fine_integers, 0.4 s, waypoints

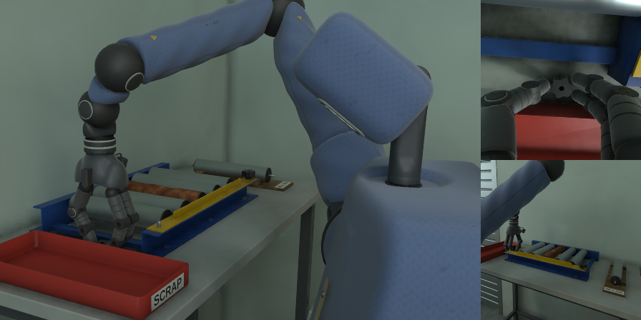R 592 -271 29, 0 0 -100, -98 19 0, 33, tips 0 -29 176, 15 25 176, -15 29 178. Base. Camera 118 646 416, 20 -96 -21, -98 -22 3
59220,-27144,2938,19985,-24233,3,3347,0,-2918,17583,1517,2469,17634,-1517,2890,17794,0,0,0

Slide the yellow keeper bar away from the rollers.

58061,-28453,11229,19995,-24232,16,4380,0,-3401,17685,1517,3232,17779,-1517,3273,17789,5,3,3
